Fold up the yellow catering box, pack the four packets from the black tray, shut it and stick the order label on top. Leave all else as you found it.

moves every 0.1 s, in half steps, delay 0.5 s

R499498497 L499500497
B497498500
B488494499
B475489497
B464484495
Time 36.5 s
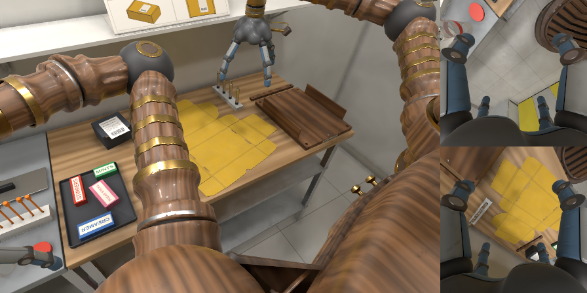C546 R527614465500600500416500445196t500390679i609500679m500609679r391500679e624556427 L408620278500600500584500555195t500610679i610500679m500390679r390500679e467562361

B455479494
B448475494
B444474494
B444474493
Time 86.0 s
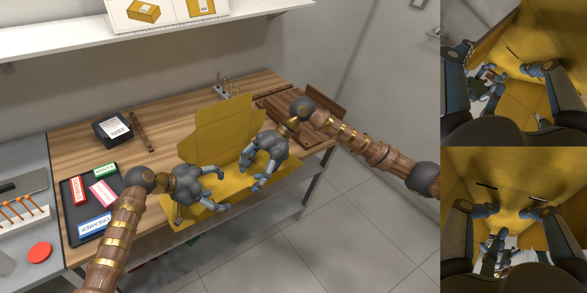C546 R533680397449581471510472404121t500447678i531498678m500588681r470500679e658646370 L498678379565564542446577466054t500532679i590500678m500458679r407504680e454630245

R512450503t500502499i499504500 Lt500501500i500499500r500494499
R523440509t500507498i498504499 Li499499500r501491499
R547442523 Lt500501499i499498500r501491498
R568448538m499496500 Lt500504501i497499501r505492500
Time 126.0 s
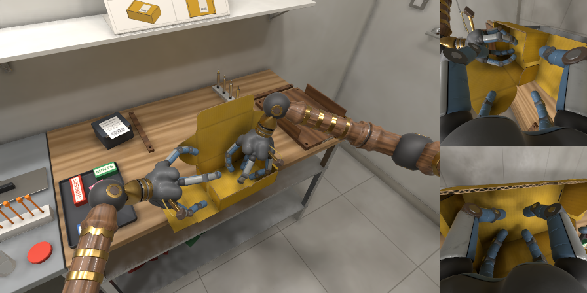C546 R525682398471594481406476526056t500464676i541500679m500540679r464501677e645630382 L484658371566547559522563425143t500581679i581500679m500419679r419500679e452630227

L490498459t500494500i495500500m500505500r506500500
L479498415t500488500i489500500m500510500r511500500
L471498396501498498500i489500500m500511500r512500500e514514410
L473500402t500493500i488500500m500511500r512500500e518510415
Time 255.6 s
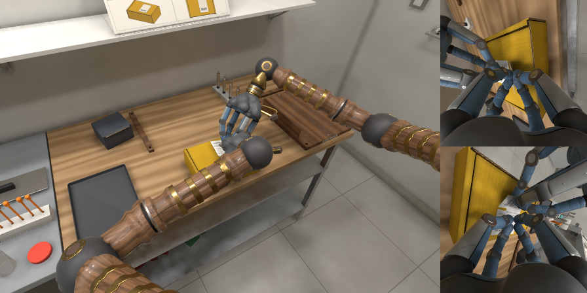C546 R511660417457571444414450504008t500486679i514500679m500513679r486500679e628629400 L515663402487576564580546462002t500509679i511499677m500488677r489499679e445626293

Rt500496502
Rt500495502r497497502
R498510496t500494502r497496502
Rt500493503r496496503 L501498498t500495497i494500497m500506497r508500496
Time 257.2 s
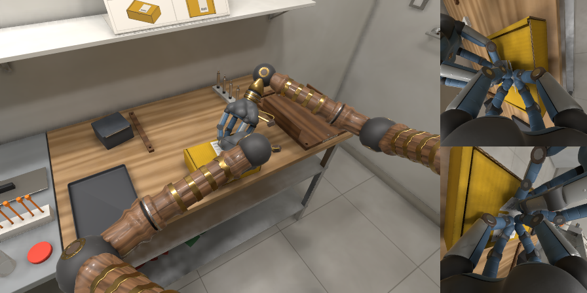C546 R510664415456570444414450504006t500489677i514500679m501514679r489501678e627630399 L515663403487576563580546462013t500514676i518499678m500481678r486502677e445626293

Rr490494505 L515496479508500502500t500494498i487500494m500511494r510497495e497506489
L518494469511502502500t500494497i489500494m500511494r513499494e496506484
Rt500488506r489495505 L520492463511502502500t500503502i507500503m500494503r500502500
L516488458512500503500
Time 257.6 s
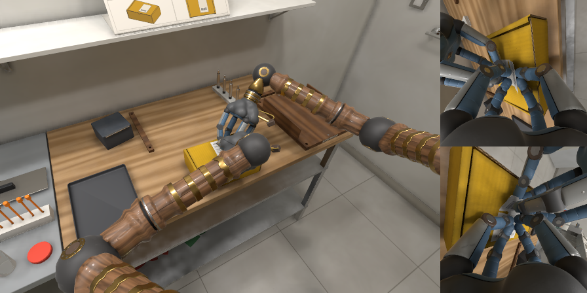C546 R509664415456570444414450504007t500488678i514500679m501514679r488500678e627630399 L515663403487576563580546462018t500519677i519500678m500481678r482503677e444626293

L508480456512500503500
Rt500487505r488496505 L489472452510498503500e482500464
L470462449508498502500e470488452
L468470464506500501500e471486455
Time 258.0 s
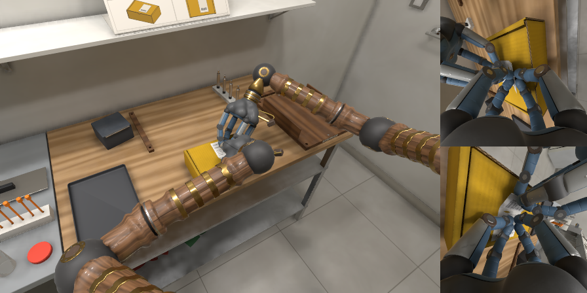C546 R510664415456570444414450504008t500487679i514500679m500514679r488499678e628630399 L517663398486571569579549464006t500514675i512500675m499488674r480498680e444628290

L482486483e486494477
Rr487497505 Le497498498
hold
Rt500487506
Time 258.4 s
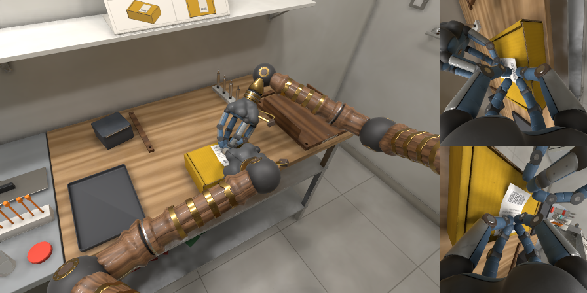C546 R509664415456570444414449504008t500487678i514500679m500514679r488499678e627630399 L515657389485565574579554469019t500519678i519500679m499481678r480500679e440629281

R502514501 L500500500
Rr486497506
L499500502
Rr486498506
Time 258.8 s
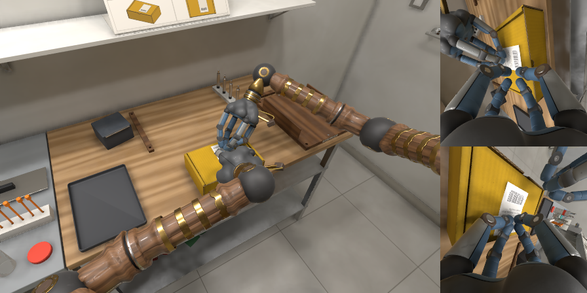C546 R509664415456570444414449504008t500487678i514500679m500514679r488499678e627630399 L513655387485564575578554469019t500519678i519500679m499480678r480500679e438628278

Rr485498506
hold
L500500500
R502512501t500484506i502500500m500502500r482498506 L497498498t500504500i504500500m501497500r497500500
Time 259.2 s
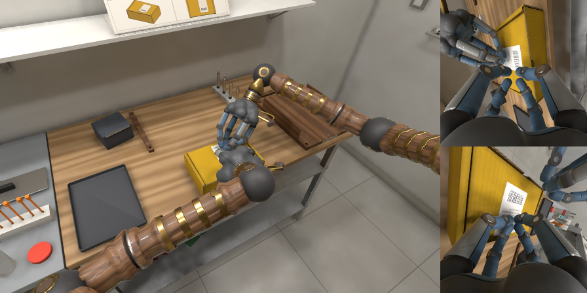C546 R509664415456570444414449504008t500487678i514500679m500514679r488499678e627630399 L513655387485564575578554469019t500519678i519500679m499480678r480500679e438628278

R503506502t500477505i508500500m500508500r475498506 L478492482502498501500t500509500i509500500m501491500r491500500
R505498503t500467506i513500500m500514500r467498505 L458486465502496501500t500514500i514500500m500486500r486500500e476488451
R506492501t500467504i517500500m500518500r461498503 L448482458500496500500t500517500i517500500m500482500r482500500e471478443
R505490499t500462501i519500500m500519500r458498500 L445482460498496499500t500518501i519500501m500481501r481500501e471478439
R505490496501504498500t500466498i520500500m500519500r458498497 L442482465498494499500t500517501i518500501m500482501r482500501e473480435
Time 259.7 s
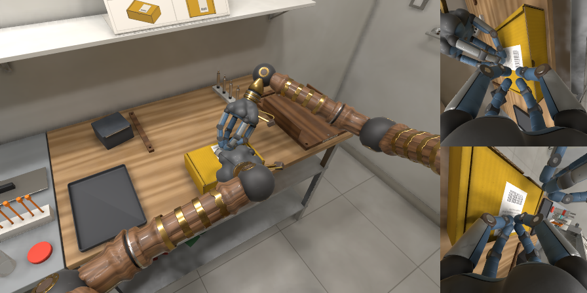C546 R509664415456570444414449504008t500487678i514500679m500514679r487499678e627630399 L512655387485564575578554469020t500520678i520500679m500480679r480500679e438628278

R502488492502510497500t500470497i520500500m500519500r462497496 L437484469500494500500t500511500e476476435
R500486484506520494500t500476497i517500500m500517500r468497497 L432486473498494499500i507500500e476472435
R498482476507530492500r477496499e535512493 L429486479496494500500e479470438
R500480469505536491500t500500501i501500499m500502499r498498502e536514491 L429484483496494500500e480468444
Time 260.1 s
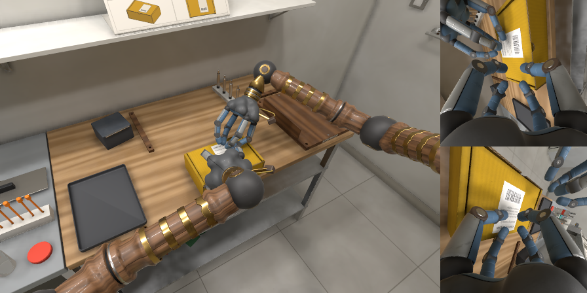C546 R510661415456570444414450504049t500462679i530500679m500531679r461501678e628629400 L502652379483564575579554472057t500539679i537500678m500463678r462500679e432624265

R498478468506534494500t500513503i492500498m500492498r519501503e527514490 L429484486e482466448
R494480471506530494500t500518501i486500496m500485496r530502501e517512491 L424486487496494500500e484466449
R492486474503524495500t500500502i504500501m500504501r502501502e506506494 L420486490494494499500e487466455
R489500479502514497500t500499501i509500502r498500502 L428490492496494500500e489468463
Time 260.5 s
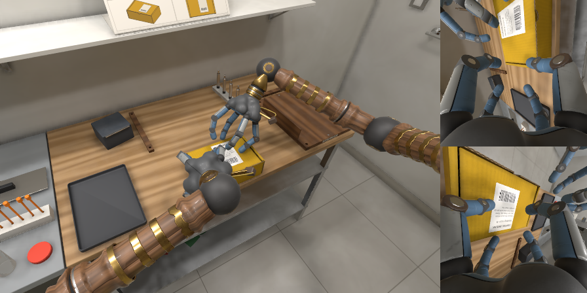C546 R509657413452574454413453515101t500431675i551500679m500551679r425499675e633631399 L486649374480565573581553474079t500550679i549500679m500451679r451500679e427619251

R488512488t500502502r499500502 L443492494498494499500e491474472
R492518493t500504501r504500501 L463494496498496499500e497484486
R498522496t500505500r505500500 L483496497e499492495
R501524498r505500500 Le500498500
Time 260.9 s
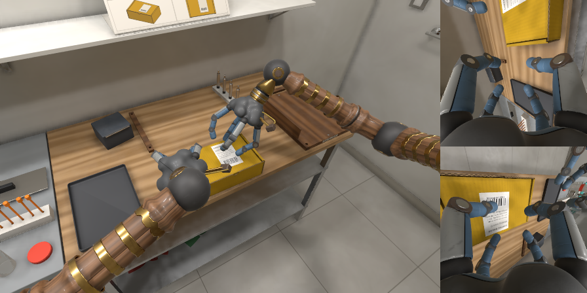C546 R507654407446579470417456534085t500441678i546500677m500546677r441500678e638633397 L467646371477568569582551476080t500550679i550500679m500450679r450500679e424611239

R503522499t500504499i496500499m500496499r505500499 L501498498
R503516499t500507498i491500498m500491498r509500498
R501512498t500500501i501500500m500501500r500499500
Rt500497501r498498501
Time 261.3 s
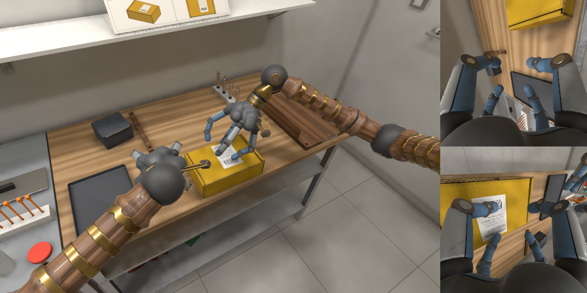C546 R505658406447579470417457534090t500444679i553500679m500553679r441500679e637635396 L460645370476569568583551477080t500550679i550500679m500450679r450500679e422607234

R501506498t500494502r495498502
Rt500493502r495497503
Rt500492502r494497502
Rt500491502r493497502
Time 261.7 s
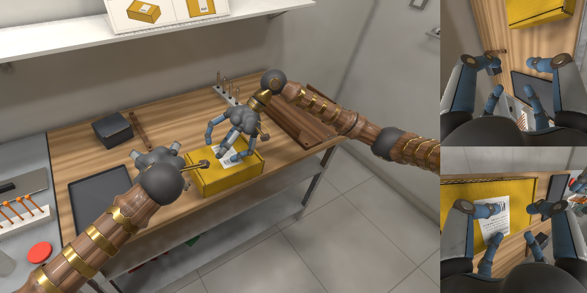C546 R505660406447579470417457534077t500451677i548500678m500548678r450502677e637636395 L460645370476569568583551477080t500550679i550500679m500450679r450500679e422607234

Rt500490502r492497502
Rr491497502
Rt500489503r490497503
Rt500489503 L504498500
Rt500488503r489498503 L504496500
Rr488498502
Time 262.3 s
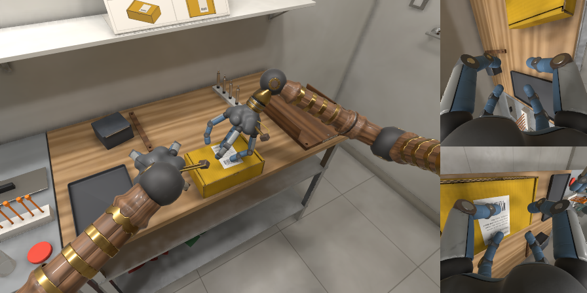C546 R505660406447579471417457534084t500450678i553500678m500553679r450500678e637636395 L460645370476569568583551477080t500550679i550500679m500450679r450500679e422607234

Rt500488502 L503498499
Rt500487502r487498502
Rr486498502
R505496499t500487503r486498503
R511472502t500487503r486498503
R522454511r489498502
R536446517t500506498i497500499m500497499r507501498
R555448526t500514496i492500498m500491498r518502496e535478512
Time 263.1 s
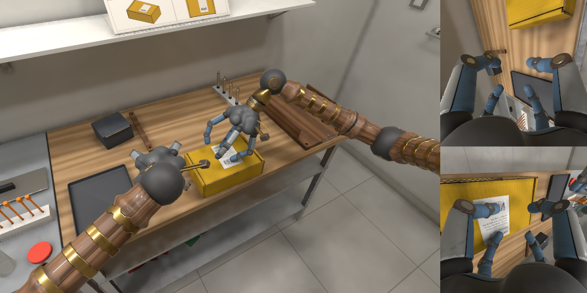C546 R505660406447579470417457534086t500448678i553500678m500553679r449500678e637636395 L460645370476569568583551477080t500550679i550500679m500450679r450500679e422607234

R571456538t500509498i501500500m500501500r508502498e546480509
R581464544t500503499i499500500m500499500r503501499e549484504
R583472545t500500501i505500502m500505502r497500501e549488499
R581478544i503500501m500503501e546488497
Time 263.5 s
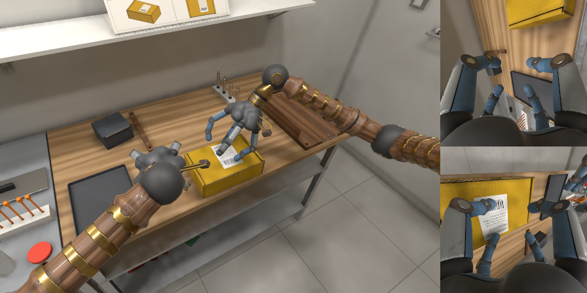C546 R508653408447579470417457534099t500435681i553500678m500553679r436498681e639633397 L460645370476569568583551477080t500550679i550500679m500450679r450500679e422607234

R579480543e544488496
R579484543e543490495
R582490542e541492494
R564492533e530492497
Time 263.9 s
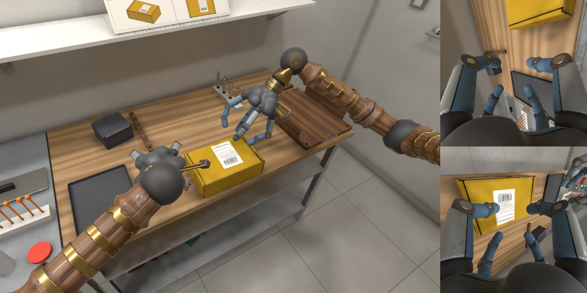C546 R526644417446579471417456535086t500446678i551500678m500551678r447500678e651630398 L460645370476569568583551477080t500550679i550500679m500450679r450500679e422607234

R530496516e512494500
hold
hold
hold
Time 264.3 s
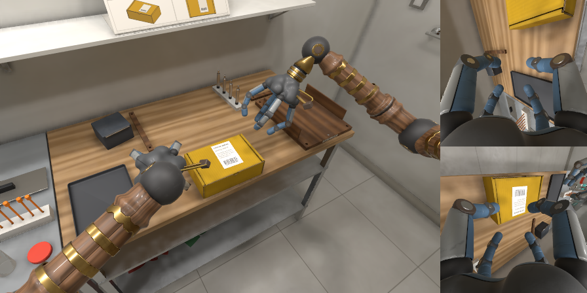C546 R543641427446579470417456534087t500447679i554500679m500554679r446500679e661628396 L460645370476569568583551477080t500550679i550500679m500450679r450500679e422607234

hold
hold
hold
hold
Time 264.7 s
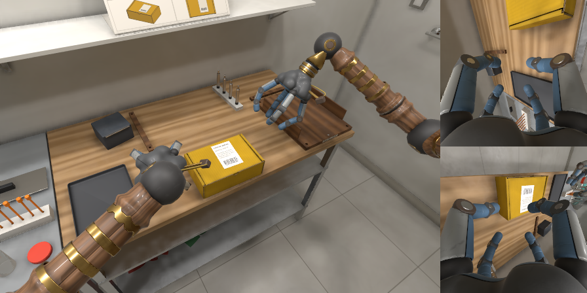C546 R547640429446579470417456534088t500447679i554500679m500554679r446500679e663628396 L461645370476569568583551477080t500550679i550500679m500450679r450500679e422607234

hold
hold
hold
hold
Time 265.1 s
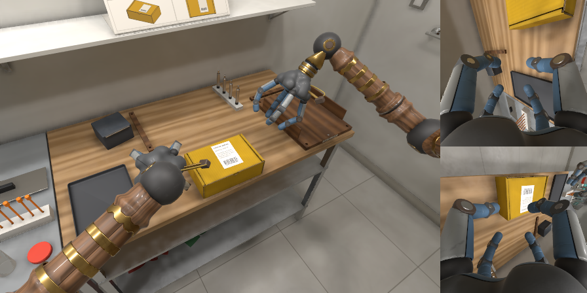C546 R547640429446579470417457534088t500447679i554500679m500554679r446500679e663628396 L461645370476569568583551477080t500550679i550500679m500450679r450500679e422607234

hold
hold
hold
hold
